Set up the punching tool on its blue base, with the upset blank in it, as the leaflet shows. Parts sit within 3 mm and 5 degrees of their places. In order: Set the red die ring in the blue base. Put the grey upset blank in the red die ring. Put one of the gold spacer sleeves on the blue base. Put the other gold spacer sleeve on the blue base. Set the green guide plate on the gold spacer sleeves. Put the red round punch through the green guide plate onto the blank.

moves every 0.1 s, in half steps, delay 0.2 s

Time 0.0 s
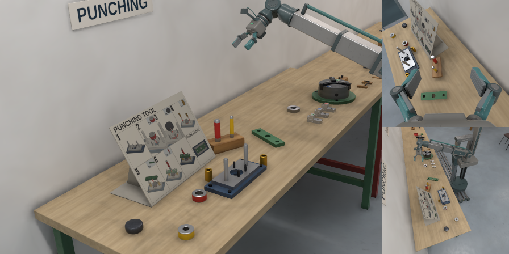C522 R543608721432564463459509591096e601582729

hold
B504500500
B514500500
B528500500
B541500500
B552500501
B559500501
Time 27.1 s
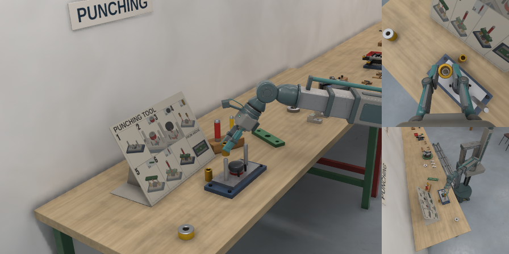C522 R520665600440579491485500599027e579624602

R500510500
R500522498
R500528498
R500530498
R500534500
R500544500
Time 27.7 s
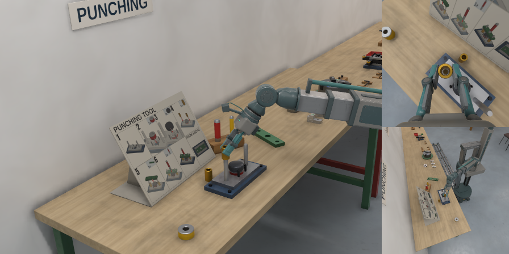C522 R520669599440579491485500599027e579628602

R502554500
R502558500
R502562500
R500560500
R500552500
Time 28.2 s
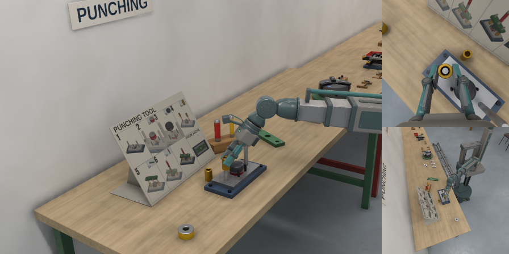C522 R520681599439579491485500599027e579638602

R500542500
R500526500
hold
R502502500
hold
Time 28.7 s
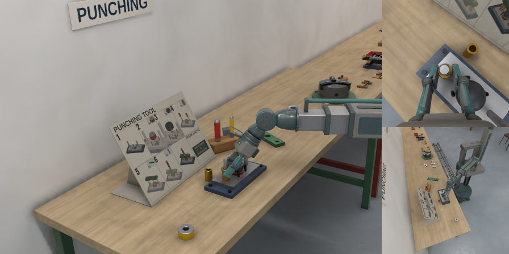C522 R520690599439579491485500599027e579645602

hold
R500500500500500500521
hold
hold
hold
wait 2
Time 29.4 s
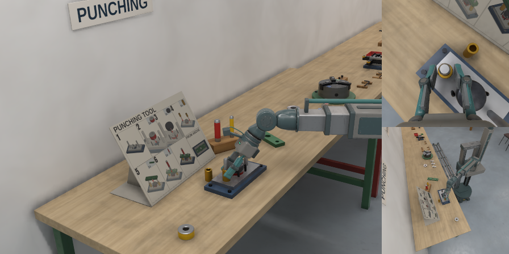C522 R520690599439579491485500599047e580645602

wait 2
R500478500
R500454500
R499420504
R497398510500502498500
R493388521
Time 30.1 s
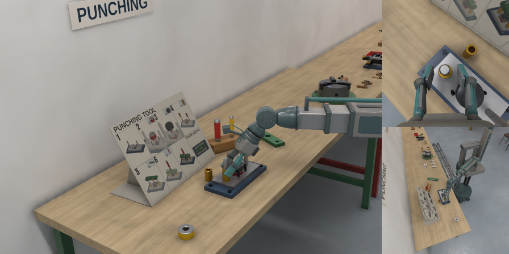C522 R520685599439579491485500599048e579639602

R488394534499504496500
R480428549499504496500
R471472556501504496500
R462530553501504496500
R457572544501506496500
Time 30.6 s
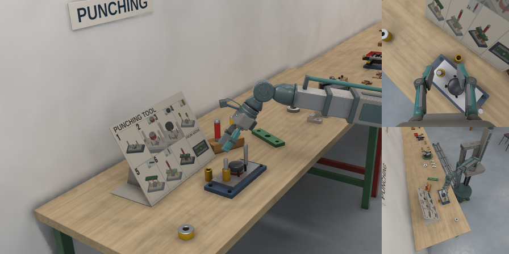C522 R518663606441581492487500599048e575622608

R457598530
R462602517502506498500
R473584508500504498500
R482562502
R490534501
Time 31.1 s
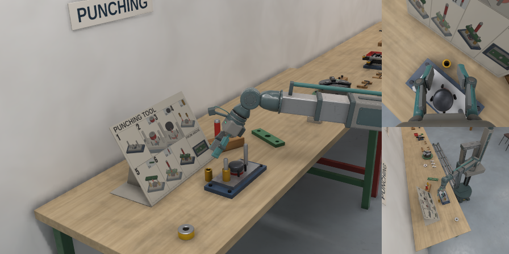C522 R509680614443582495491500600048e565637613

hold
hold
hold
R494520499
R488540498
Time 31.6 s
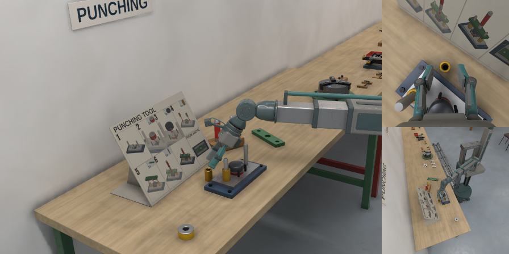C522 R507686614443582495491500600048e564641613

R484554498
R486550498
R490532499
hold
hold
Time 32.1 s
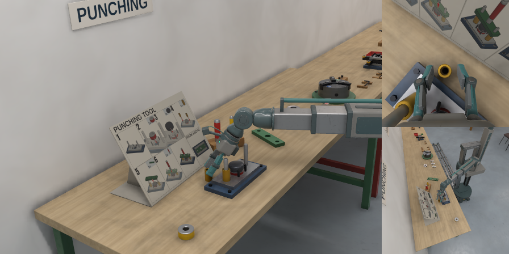C522 R504696614443582495492500600048e561649613

hold
R502500500502500500460
R500500500500500500460
R500500500500500500460
R500500500500500500460
hold
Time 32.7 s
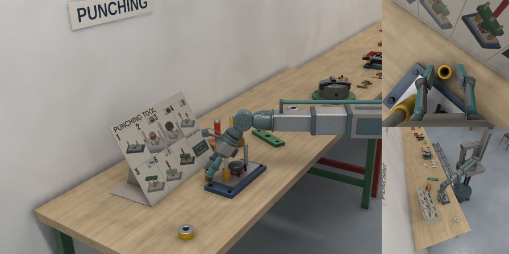C522 R504696614443582495491500600035e561649613

hold
R502498500
R508480501
R518458502
R539430505500494500500
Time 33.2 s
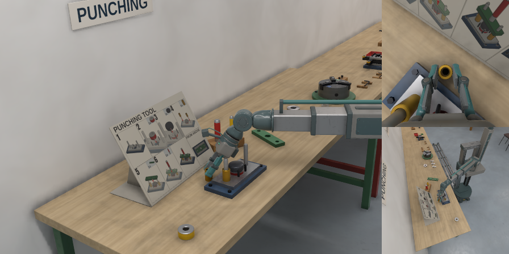C522 R505695614444582495491500600027e561648612

R560410508500486500500
R574400515500478500500
R581400520500472500500
R586406527500470500500
R589414533500468500500
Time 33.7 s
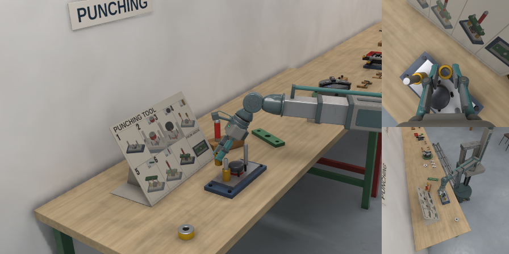C522 R518676616445583489480500598027e573633617

R592428543498470500500
R589448547498472500500
R570478543500478500500
R545504533500486500500
R520512518
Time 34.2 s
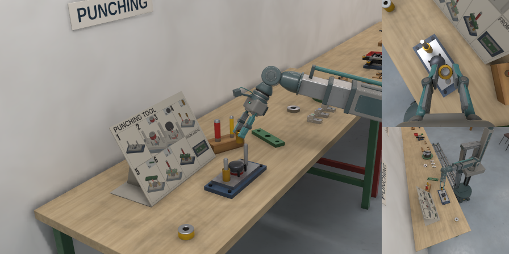C522 R537662625448582477459500591027e590621629

hold
R502502502
hold
hold
hold
R500510500
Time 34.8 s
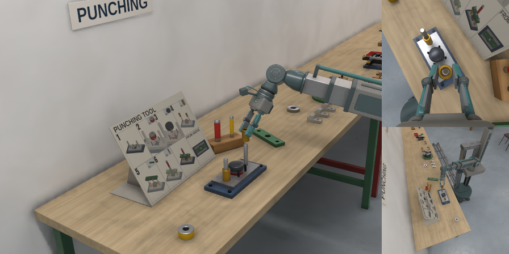C522 R540664627449582475457500590027e592622632

R500522498
R500528498
R500528498
R500534500
R500544500
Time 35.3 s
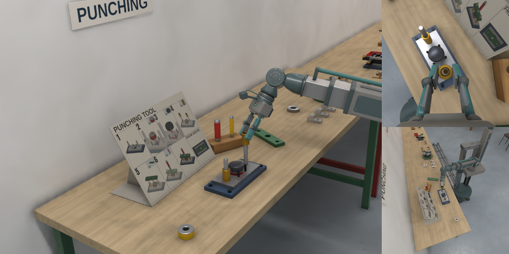C522 R540668627449582475457500590027e592626632

R500554500
R500558500
R502562500
R502560500
R500554500
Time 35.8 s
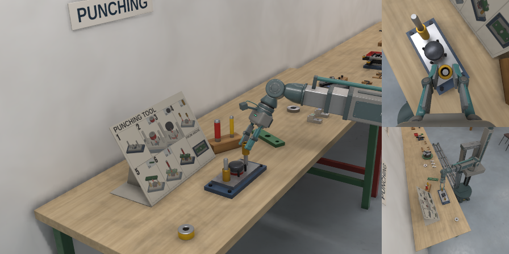C522 R540680627449582475457500590027e592636632

R500542500
R500526500
hold
hold
hold
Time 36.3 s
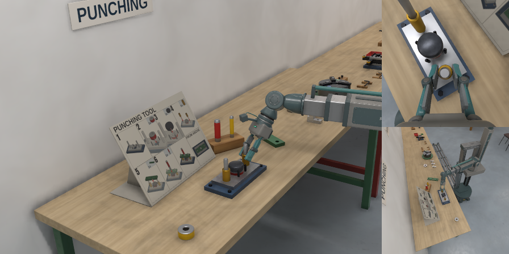C522 R540689627449582475457500590027e592643631

R500500500500500500540
hold
hold
hold
hold
hold
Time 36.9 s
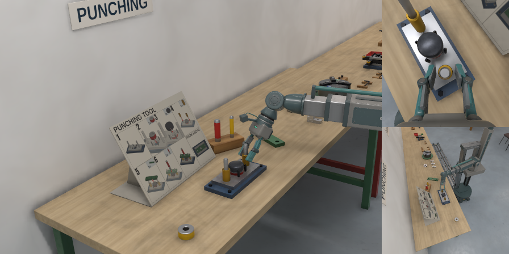C522 R540689627449582475457500590052e592643631

hold
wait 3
R500480500
R502462504
R517454522502496498500
R532462546501492496500
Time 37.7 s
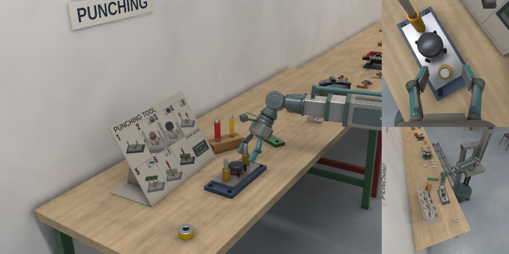C522 R540687627449582475457500590068e592640632

R542476573505476491500
R546488589508460487500
R544498593512446484500
R540504590514440484500
R537510586516436484500
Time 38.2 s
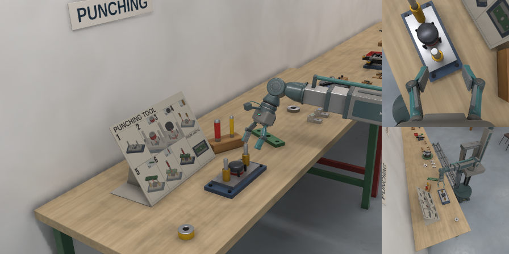C522 R548680640458586471442500582068e593634647

R535512584518436484500
R535514584520436485500
R535514586523438487500
R533516586523438491500
R533518586523438493500
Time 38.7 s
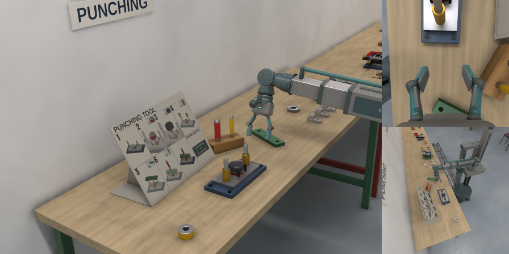C522 R556682659484594469411500545068e586632664

R531520587524436495500
R531520587524436497500
R529520587524438501500
R529522587525438503500
R529526583525440505500
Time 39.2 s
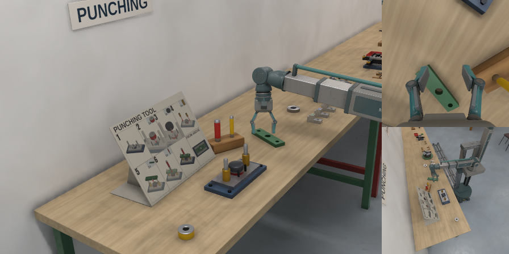C522 R564687679500598482400500498068e584633675

R526528579521444505500
R521528566517458506500
R514524549511472505500
R508516527
R503508510
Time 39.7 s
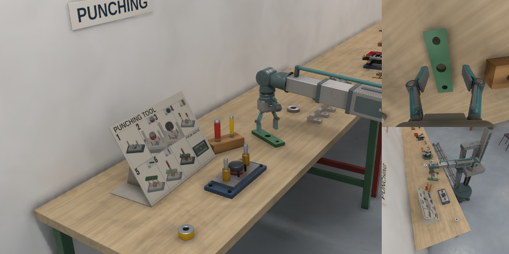C522 R570692696500600498409500458068e589638681

hold
hold
hold
hold
R500518500
R500534500
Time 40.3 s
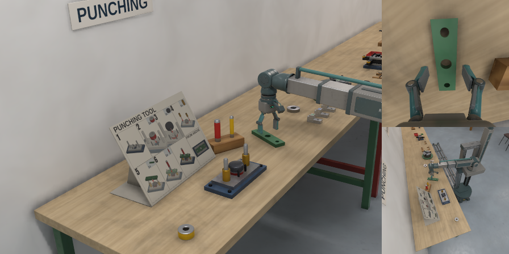C522 R571694698500600500411500455068e590639682

R500544500
R500540500
R500526500
hold
hold
